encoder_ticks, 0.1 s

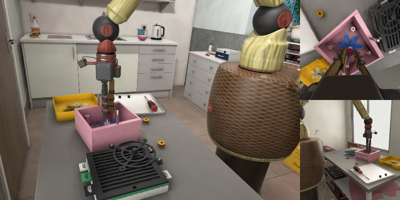R joints -14 29 38 76 0 37 -165, 630 148 103, 0 0 -100, 2 100 0, 25. Torso joints 368. Camera 510 848 434, -4 -93 -37, -100 2 7
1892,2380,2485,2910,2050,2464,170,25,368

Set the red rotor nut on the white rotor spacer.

1891,2390,2489,2906,2049,2452,171,22,368
